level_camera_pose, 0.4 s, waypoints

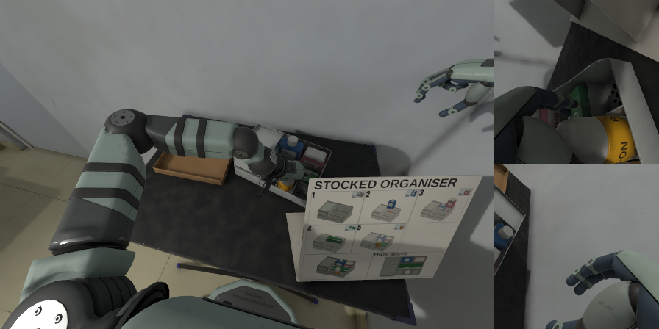R 395 232 348, -2 97 26, -61 -21 76, 40, tips 12 13 105, 20 66 106, 6 65 105, -8 34 55. L 133 505 344, 1 92 40, -100 3 -3, 81, tips 13 10 103, 20 -89 104, 5 -90 106, -8 -34 55. Base. Head 13 51. Camera 1323, 0 78 62, 100 0 0
R599558337498597526439479576040t500500500i500500500m500500500r500500500 L533626336501592540400503497081t500500500i500500500m500500500r500500500 B500500500 E500500

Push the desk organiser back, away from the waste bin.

R599558337498597526439479576041i500501500 L533625336506590542400502508081r500500501
